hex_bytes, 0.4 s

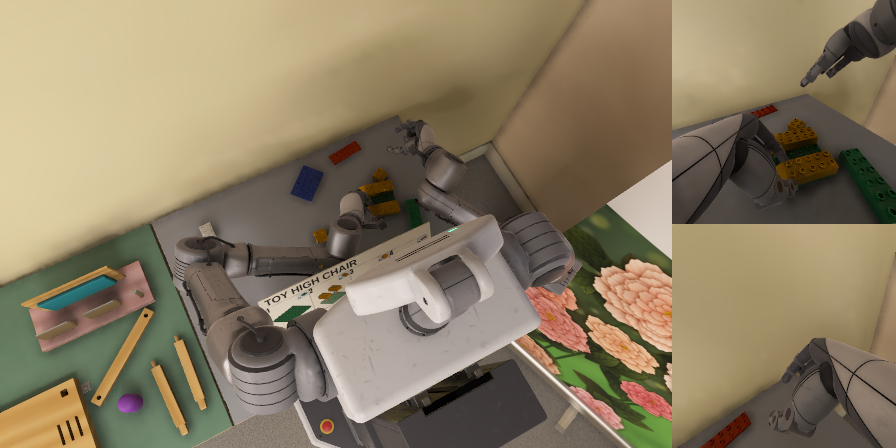R 206 1223 671, -63 73 27, 39 0 92, 27, tips 14 21 134, 17 81 135, 7 47 80, -11 44 71. L 145 1307 492, 50 86 12, 28 -3 -96, 14, tips 15 -29 134, 18 -70 135, 7 -48 68, -11 -47 60. Base. Camera 1335, 3 94 33, 100 -4 0

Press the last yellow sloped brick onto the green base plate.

8037F97FC800800800BDD8008008008008008008008008008008008007CC80484C800800800FE780D8017FF800800800800800800800800800800800800
